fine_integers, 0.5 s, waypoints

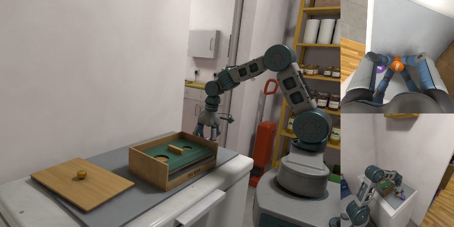R 476 -225 49, 9 -4 -99, 61 80 2, 31, tips 0 -26 156, 25 0 157, 0 24 156, -25 0 157. Base. Camera 76 836 465, 48 -84 -25, -86 -50 6
47590,-22506,4911,9734,28778,-191,3083,0,-2561,15641,2483,0,15676,0,2422,15649,-2502,0,15652,0,0,0

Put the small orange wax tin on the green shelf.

47591,-19097,13284,8473,27241,-302,1568,0,-1861,15341,1066,0,15087,0,1222,15144,-1279,0,15157,9,0,0
